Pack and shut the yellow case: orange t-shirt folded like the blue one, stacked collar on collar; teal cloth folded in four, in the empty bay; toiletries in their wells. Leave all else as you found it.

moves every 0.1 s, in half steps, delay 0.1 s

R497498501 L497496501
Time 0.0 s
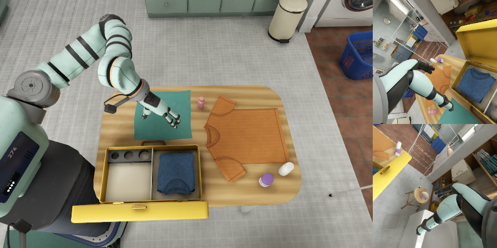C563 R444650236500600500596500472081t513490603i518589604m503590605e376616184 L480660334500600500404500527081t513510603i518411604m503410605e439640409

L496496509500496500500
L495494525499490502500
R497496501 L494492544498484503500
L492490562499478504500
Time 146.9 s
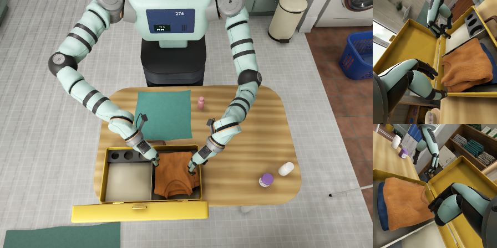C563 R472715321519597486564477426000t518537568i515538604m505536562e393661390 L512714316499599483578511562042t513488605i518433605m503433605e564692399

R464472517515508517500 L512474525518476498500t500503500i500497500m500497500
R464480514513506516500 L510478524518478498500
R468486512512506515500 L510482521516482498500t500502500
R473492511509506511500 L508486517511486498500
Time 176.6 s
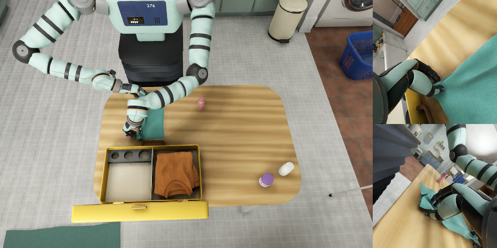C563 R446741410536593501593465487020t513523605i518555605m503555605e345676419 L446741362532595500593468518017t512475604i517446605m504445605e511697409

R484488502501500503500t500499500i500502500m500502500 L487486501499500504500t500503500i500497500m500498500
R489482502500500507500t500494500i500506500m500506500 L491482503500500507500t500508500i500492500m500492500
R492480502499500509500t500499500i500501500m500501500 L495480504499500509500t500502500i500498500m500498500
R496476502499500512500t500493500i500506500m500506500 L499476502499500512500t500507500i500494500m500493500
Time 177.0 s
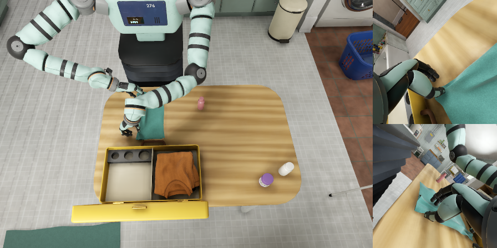C563 R442738410532595500594468487029t512519605i518560605m503561605e343671420 L443738362529596500594471518028t512481604i518440605m504440605e510696409

R501472503500500514500t500498500i500501500m500501500 L502470501501500513500t500502500i500498500m500498500
R503468502499500516500t500493500i500506500m500507500 L506468502500500514500t500508500i500493500m500493500
R506468502499500516500t500499500i500501500m500501500 L509468504499498516500t500502500i500498500m500498500
R507474500501504513500t500494500i500506500m500506500 L510474507498496513500t500506500i500494500m500494500
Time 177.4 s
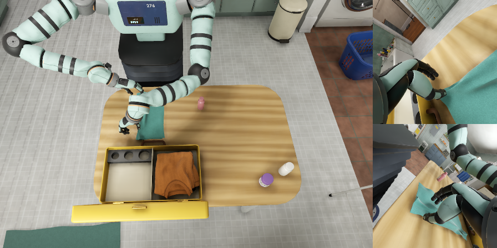C563 R442732410522598500597478487039t512514605i518565605m503565605e343665417 L443732362519598500597481518038t512486604i518435605m504435605e513696409

R507480497500508510500t500499500i500502500m500501500 L512480508499494509500t500502500i500498500m500498500
R504480493500510510500t500495500i500505500m500504500 L515480513502488508500t501505500i500496500m500496500
R506476492501514513500t500498500i500501500m500501500 L519476518500484510500t501502500i500498500m500499500
R508472491501516513500t500497500i500503500m500503500 L521474519500484510500t500503500i500497500m500497500
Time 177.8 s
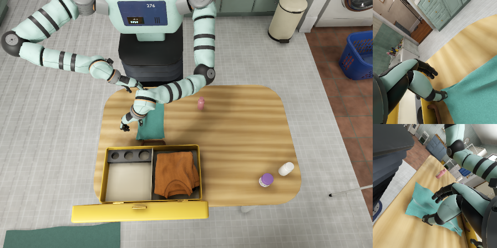C563 R442728408513599499597487480046t512510605i518569605m503568605e345662415 L446727364511599501596489525046t513490604i518432605m504431605e519698410

R510472490501516513500 L521474519500484510500t500502500
R507478490499514512500t501498500m500502500 L516480516499488509500
R504484493500510507500 L512486511498492506500
L505492506501496503500
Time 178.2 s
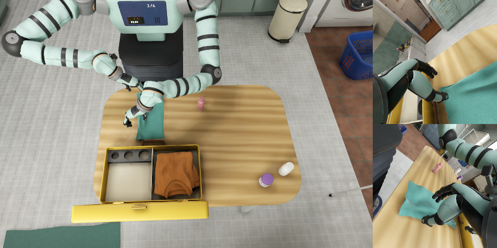C563 R443723406505600499595495469050t513508605i518571605m503571605e349659412 L449723368504600501593496535050t513492604i518429605m504429605e526701413

R502496501499500502500 L501494503
hold
hold
R501498498500506500500 L509498508500494500500
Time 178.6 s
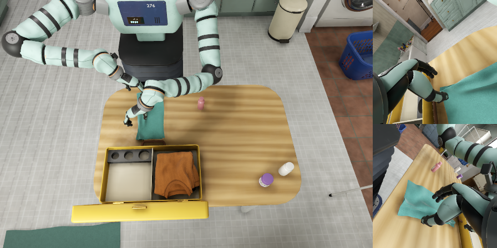C563 R444723405503600499595496469051t513508605i518571605m503571605e350658411 L449723368503600501593497536051t513492604i518429605m504429605e527701413

R500498493500512500500 L519496515500488500500
R500498490500516500500 L527496521499482502500
R500496486502520501500 L532498524499476502500
R501498481501524503500e510502492 L535498526499472502500
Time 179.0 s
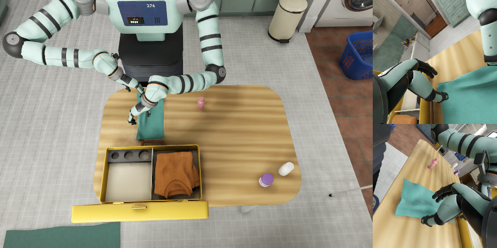C563 R443723403503600499591497459051t513508605i518571605m503571605e349659411 L454722371502600501588498547051t513492604i518429605m504429605e531703416

R502500479501528503500 L539500529500470500500
R503498481501528503500 L537500528500468500500e525520527
R503498481499528502500 L532500527499468502500
R503500481500528500500 L528500526499468502500
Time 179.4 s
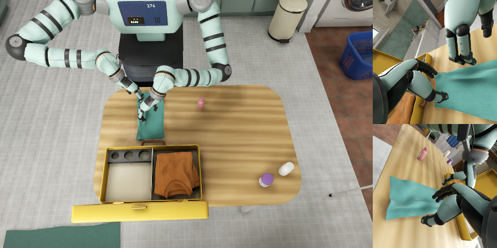C563 R443723398501600500581499441051t513508605i518571605m503571605e352661409 L462723377501600500575499566051t513492604i518429605m504429605e538707422

R503500481500528500500 L522500525502468501500
R504500483502528501500 L518500524501468503500
R504500483500528500500 L513502523499470504500
R506504480502526494500 L511506522502472508500
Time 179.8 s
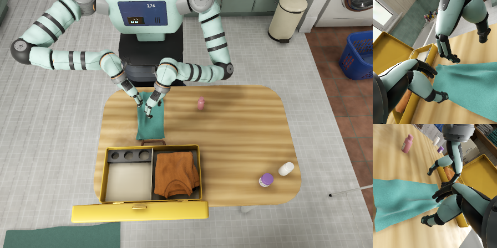C563 R444724394501600501566500425051t513508605i518571605m503571605e355664407 L466724382499600500556501583051t513492604i518429605m504429605e541711427

R509510480503524488500 L509508523502472511500
R509516480505524486500 L509514523502470511500
R509520480505526486500 L508520520503470514500
R507526486505524486500 L507524514503472514500
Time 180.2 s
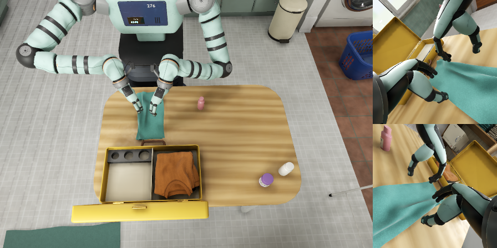C563 R446727389510599503550498413051t513508605i518571605m503571605e357669407 L468727387490599501535503593051t513492604i518429605m504429605e542716434

R507530490503522488500 L507528512501474513500
R505534496501516491500 L503532509502480508500
R500536500501508496500e504528508 L501536506501488506500
R499532502 L501534503
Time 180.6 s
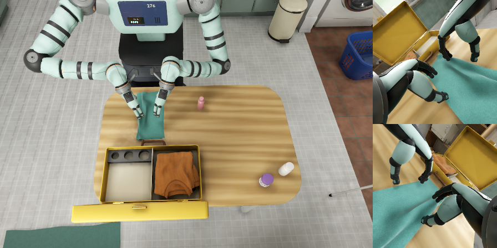C563 R448735387518598504537497407051t513508605i518571605m503571605e358677409 L469734389481598500518504598051t513492604i518429605m504429605e541722443

R501526503 L501530503
R502520501 L500522500
R501514503 L500514500
R499510502 L501510503
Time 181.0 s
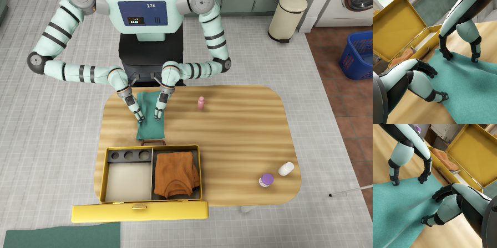C563 R448741386518598504536497407051t513508605i518571605m503571605e358682410 L469740388481598499517504598051t513492604i518429605m504429605e543723447

R499508502 L501508503
R501504503 L501504503
R501504503 L502502501
Rt499500500
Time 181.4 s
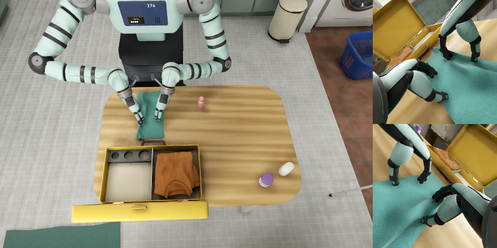C563 R448742386519598504536496407051t513508605i518571605m503571605e358683411 L469742389481598499517504598050t513492604i518429605m504429605e543723448

L500502500
Lt500501500
hold
Rt499502500i500498500m500498500 Lt500498500i500502500m500502500
Rt500510500i499493500m500497500 Lt500492500i500505500
Rt501521497i499486499m500493499 Lt501485499i500509500m500504500
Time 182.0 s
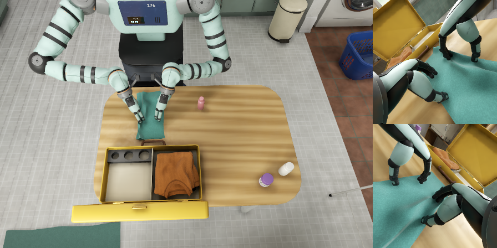C563 R448742386518598504536497407050t513508605i518570605m503571605e358683411 L469742389481598500517504598050t513492604i518430605m504429605e543723447

Rt502529494i499483497m500490499 Lt501480498i500511499m500506499
Ri500486497m500489498 Lt501481497i500511498m500508499
Rt500509498i500493499m500491500 L502502501t500489498i500507499m500508499
Rt499498501i500499500m500493500 Lt499498500i500503500
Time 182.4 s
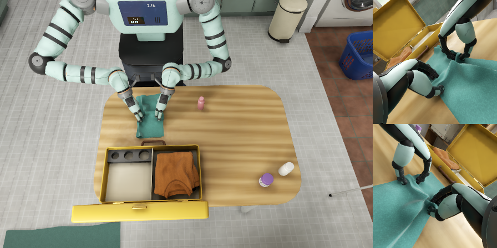C563 R448742386519598503536496407011t515534600i517552603m504562603e358683411 L469742388481598499517504598022t514473602i518442604m504435604e543723447

Rt498494503i500502501m500495501 Lt499503501m499504501
Rt499494503 L501500503i500499501
Rt499495502i500503501m500498501 Lt499504501
Rt499492501i500506501m500502501 Lt499507501i500496500m500500501
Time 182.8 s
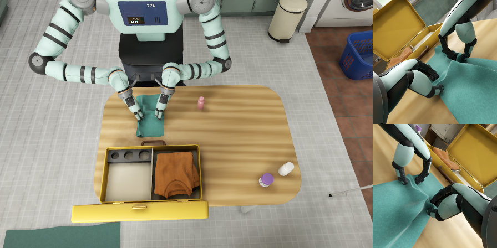C563 R448742386519598503536496407016t514528603i517554604m504558604e358683411 L469742388481598499517504598021t514474603i518443605m504438605e543723448

Rt499488501i501509501m500505501 Lt499510501i500494500m500498500
Rt499488501i501509501m500506501 Lt499510501i500493500m500497500
Rt499489501m499507501 Lt499510501
Rt499490501m499506501 Lt499509501m500497501
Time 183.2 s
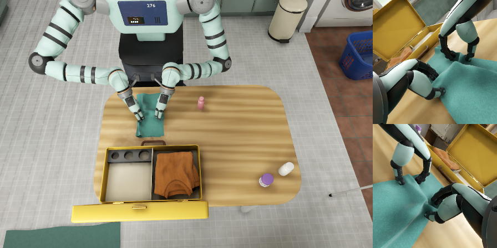C563 R448742387519598503536496407030t513520604i518563605m504561604e358683411 L469742389481598499517504598032t513481604i518437605m504437605e543723448

Rt499491501m499506501 Lt499508501
Rt499492500 Lt499508501
Rt499493500m500504501
Rt499499500i500498500m500500501 Lt499502500i500502500m500502500
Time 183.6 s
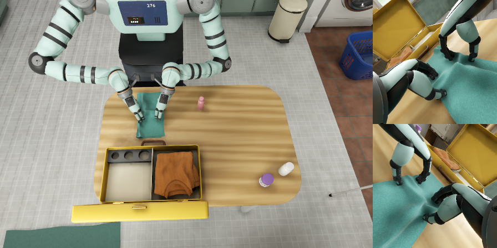C563 R448742386519598504536497407039t513514604i518564605m503565605e358683411 L469742388481598499517504598038t513486604i518435605m504435605e543723447

Rt500507500i499496500 Lt500494499i500503500
Rt501521496i499488498m500494499 Lt501482497i500510499m500506499
Rt503533490i499481495m500490498 Lt502471491i499517496m500509497
Rt503529489i500482494m500488497 Lt502474492i499516496m500510498
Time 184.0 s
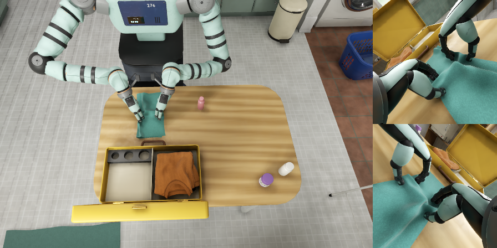C563 R448742386519598503536496407023t513524603i517556604m503563604e358683411 L469742389481598499517504598024t514477603i518442605m504438605e543723447

Rt501513496i500491497m500492499 Lt500489497i500508498m500507499
Rt499500501i500498500m500496500 Lt499502502i500501501m500503501
Rt499497502i500500501m500498501 Lt499505503i500500501
Rt498495502i500501501 Lt499506503i500499501
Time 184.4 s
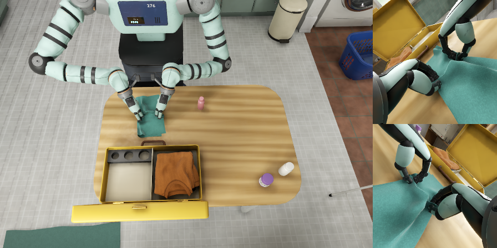C563 R448742386519598503536496407005t515536600i517549603m503557603e358683411 L469742388481598499517504598004t514464600i517449604m504445604e543723448

Rt499495502m500498501 Lm500501501
Rt499495502i500502501m500499501 Lt499505502i500499501
Rt499495502i500502501 Li500498500
Ri500502501m500500501 Lt499504501i500499500
